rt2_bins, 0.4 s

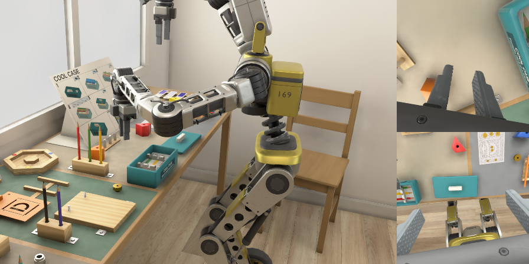R 402 -40 398, 0 0 -100, 0 -100 0, 110. L 470 209 95, -1 0 -100, -64 77 1, 28. Base. Camera 16 1530 654, 14 -92 -36, -98 -17 6

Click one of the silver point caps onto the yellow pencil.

0 128 128 128 128 128 128 0 180 95 118 128 128 214 191 128 128 128
